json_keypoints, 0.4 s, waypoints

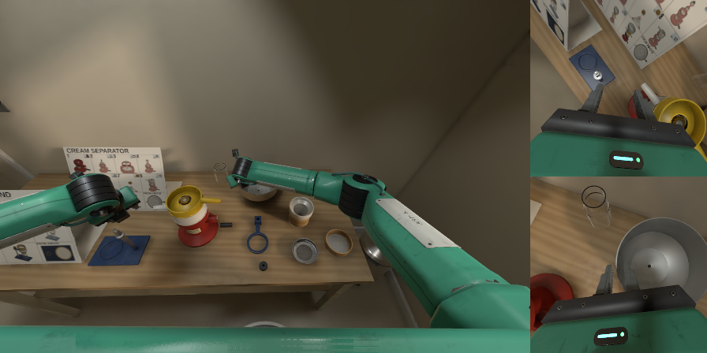R 715 122 132, 50 20 -84, 51 -86 10, 20. L 465 445 262, 36 35 -87, 72 -69 2, 56. Base. Camera 136 3 763, 70 0 -72, 1 -100 0
{"right": {"points": [654.7, 97.5, 232.7, 704.7, 139.2, 129.8, 725.2, 104.5, 133.7]}, "left": {"points": [422.0, 402.4, 365.6, 492.2, 418.1, 262.2, 437.1, 470.9, 261.0]}, "base": [0.0, 0.0, 0.000]}

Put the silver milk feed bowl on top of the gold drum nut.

{"right": {"points": [654.4, 97.6, 232.2, 704.5, 139.3, 129.5, 725.0, 104.6, 133.3]}, "left": {"points": [391.4, 486.1, 337.8, 461.9, 500.2, 234.4, 408.4, 554.8, 233.7]}, "base": [0.1, -0.2, 0.000]}
